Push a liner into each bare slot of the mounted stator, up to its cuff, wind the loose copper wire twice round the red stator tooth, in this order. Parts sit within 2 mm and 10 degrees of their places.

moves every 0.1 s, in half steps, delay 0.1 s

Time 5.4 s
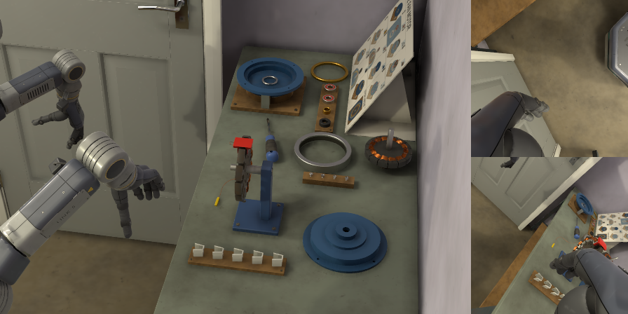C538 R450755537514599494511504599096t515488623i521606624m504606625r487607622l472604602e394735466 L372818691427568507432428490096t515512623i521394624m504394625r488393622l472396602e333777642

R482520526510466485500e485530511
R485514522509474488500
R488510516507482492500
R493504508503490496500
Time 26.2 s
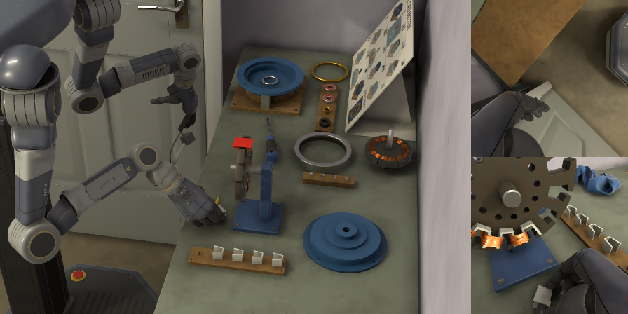C538 R488814604542581540560508420006t515534624i516564625m506544571r490540563l479539557e391790556 L448832734433568531432427512096t515512623i521394624m504394625r488393622l472396602e395791700

Rm500500497r500500497l500500498
Rm500500497r500500497l500500498
hold
R496502500i501492498m500500497r500501497l500501498
R488488495499498503500
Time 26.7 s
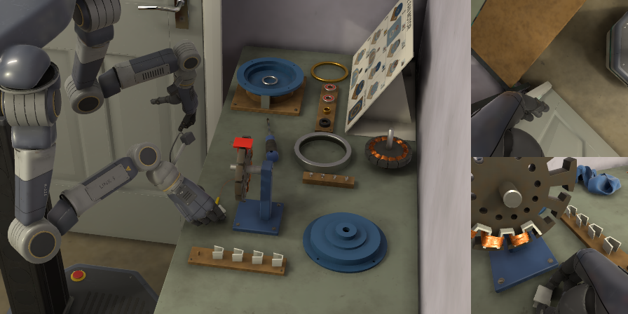C538 R488814604542581540560508421005t515534624i516564625m506544567r491540559l479539554e391790556 L448832734433568531432427512096t515512623i521394624m504394625r488393622l472396602e395791700

R482472489494496506500m500500497l500501498
R485468486482486517500t500506498i500493499m500501498r499501499l500501499
R489476488472478527500t500503499i500496499m500501500r499502500
R492484493470476528500i500496499m500500502r499501501l500500501
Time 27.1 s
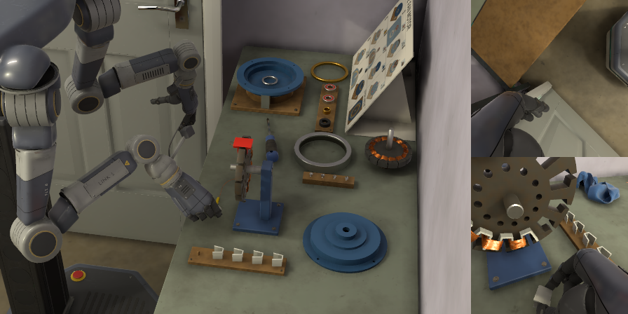C538 R485810601532588535565506424006t515534624i515564625m506545564r490541557l479541552e391790558 L448832734433568531432427512096t515512623i521394624m504394625r488393622l472396602e395791700

R492492493471478526500t501504499i501495499m500499503r500500502l500500502
R492498493471480526500t501506499i501494499e482506676
R492498493465478527500i501493499
R495494491457474529500t500507498m500501499r500501499l501500499
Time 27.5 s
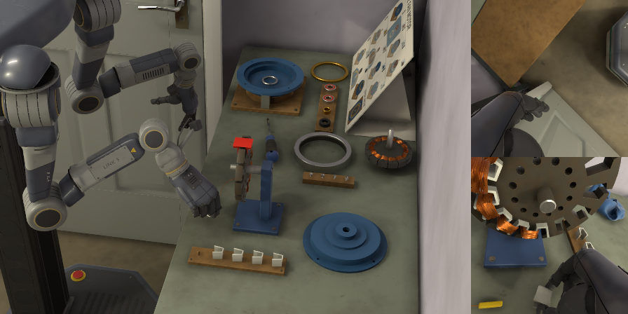C538 R482809599508598517576505435006t515533624i515564625m506544566r490541559l478541553e390794588 L448832734433568531432428512096t515512623i521394624m504394625r488393622l472396602e395791700

R493496492449470531500t500508498i501492498m500501498r500501498
R493498492443468530500m500501498l500501498
R493502492441468526500t501506498i501493498
R492506493440470524500t501503499i501496499l501500500
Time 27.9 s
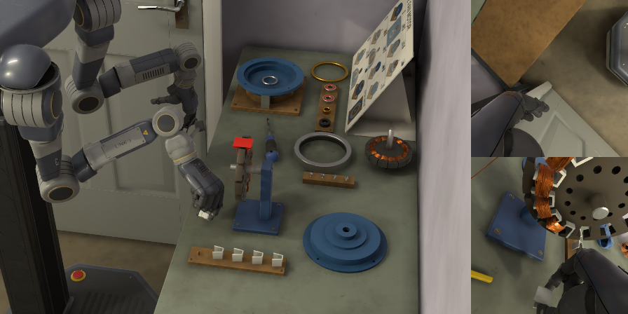C538 R480808596486596477588501452006t515534624i515564625m506545564r490542557l478541552e394790607 L449832734433568531432427512096t515512623i521394624m504394625r488393622l472396602e395791700

R490510494438472521500m500499502r500500502l501499502e489500501
R490512494439472518500i500497499m500499503r500499502e484504488
R490514494442474515500t500504499r500499502l500499502
R490518494446478510500
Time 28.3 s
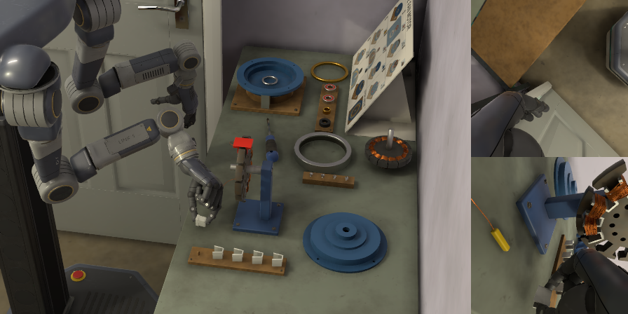C538 R479809594483572433596498473006t515533624i516564625m506544566r490542559l479541553e392790607 L448832734433568530432427512096t515512623i521394624m504394625r488393622l472396602e395791700

R492520493457482506500
R494518494472488504500
R495514496485494502500
hold
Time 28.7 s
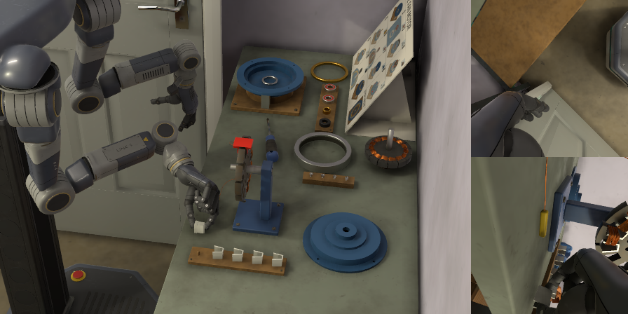C538 R478812592489549414599496485006t515533624i515564625m506544567r490541559l478540554e391792600 L449832734433568531432427512096t515512623i521394624m504394625r488393622l472396602e395791700

hold
hold
R497502499t500502500i500498500
R497504499t501500500i500499500
Rt500498500i500501500
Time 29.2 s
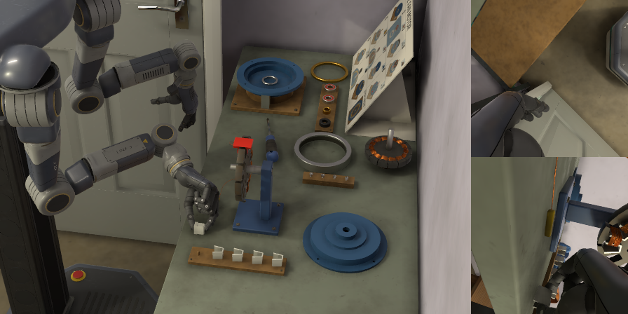C538 R478813592490548413599496486006t515533624i515565625m506544567r490541559l478540554e391792599 L449832734433568530432427512096t515512623i521394624m504394625r488393622l472396602e395791700

Rt500497500i500503500
R499500498t500496500i500504500
Rt500491500i500508500m500500502r500500502l500500501
Rt500489500i500507500l500499502
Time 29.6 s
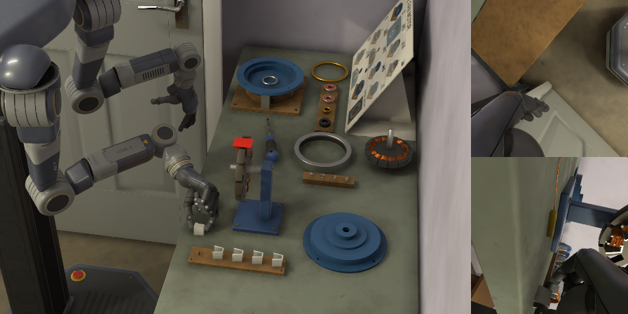C538 R478814592490548413599496486011t515530624i515568626m506544567r490541559l478540554e391792599 L449832734433568530432427512096t515512623i521394624m504394625r488393622l472396602e395791700

Rt500491500i500505500m500500505l501498503
Rm500500505r500500502l501499503
Rm500500504r500500502
Rm500500502r500500502
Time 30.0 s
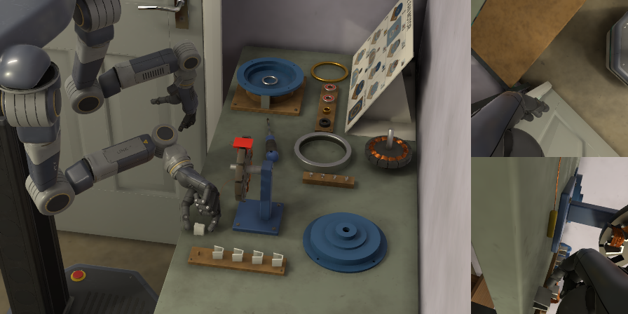C538 R478814592490548413599496486025t515519624i515575626m506544572r490541562l479538557e391792599 L449832734433568531432427512096t515512623i521394624m504394625r488393622l472396602e395791700

Rr500500502l500500501e493498508
Rl500500501e487494521
Rr500500502e483490530
Rr500499501e480488534
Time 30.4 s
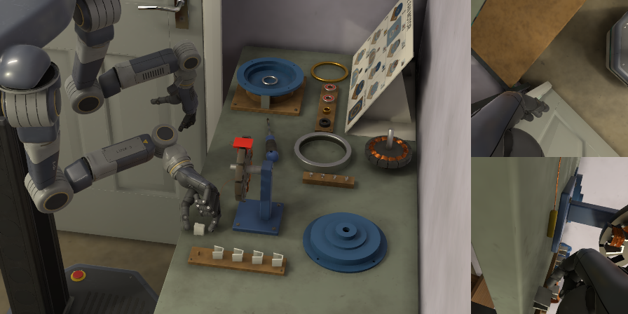C538 R478814592490548413599496486026t515519624i515575626m506544574r490541564l479539559e389792601 L449832734433568531432427512096t515512623i521394624m504394625r488393622l472396602e395791700

Rr500499501e481486536
Rl500500501e481484540
Re481480543
Rt500502500i500498500e481478543
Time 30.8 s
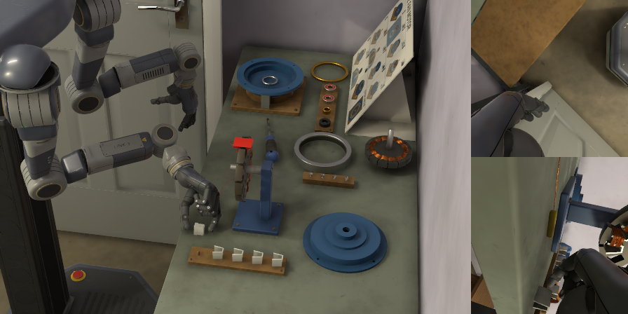C538 R478814592489549413599496486026t515519624i515575626m506544574r490540566l479539559e385789610 L448832734433568531432427512096t515512623i521394624m504394625r488393622l472396602e395791700

R495490498509494500500t500505499i500495499l500501499
R492482498518486499500t500501500i500499500l500501500
R488480495530474499500
R486480496539462501500
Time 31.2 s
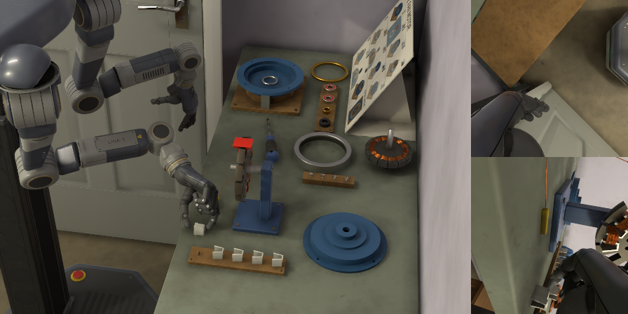C538 R477812592494554416599497490021t515522624i515572625m506544574r490540566l478539559e380786613 L449832734433568530432427512096t515512623i521394624m504394625r488393622l472396602e395791700

R486480496539452503500
R484484495533444506500
R484490495525442509500
R485492494516444507500
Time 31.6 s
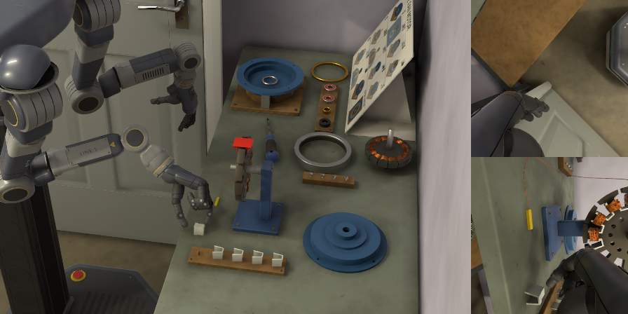C538 R475809592518575437597498525024t515520624i515574626m506544574r490540566l478540560e367786602 L448832734433568530432427512096t515512623i521394624m504394625r488393622l472396602e395791700

R487494493510442506500
R486496496502436503500
R486498496494432497500
R485500497489432488500
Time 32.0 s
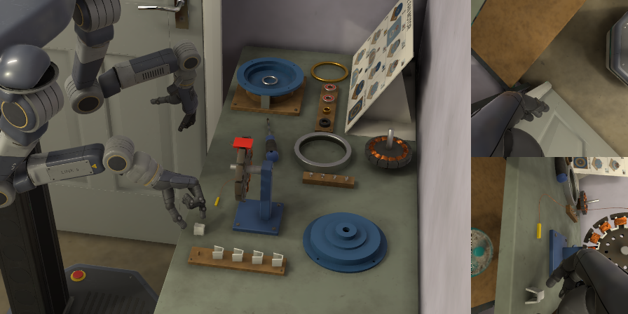C538 R473808592539580455576499565024t515520624i515574626m506544574r490540566l478540560e361785596 L448832734433568530432427512096t515512623i521394624m504394625r488393622l472396602e395791700

R483502498485436477500
R485504497480442465500e456476470
R486508496481450458500e453472465
R488510495484462456500e458470457
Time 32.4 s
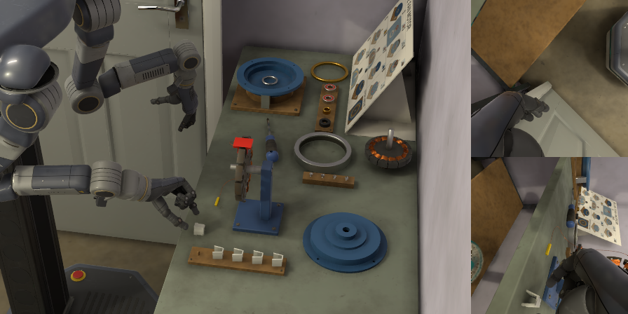C538 R471808592569567473537499593024t515520624i515574626m506544574r490540566l478540560e353782588 L448832734433568530432427512096t515512623i521394624m504394625r488393622l472396602e395791700

R492510493488474458500e468476460
R499510494493484467500
R501508497496492477500
R500504500
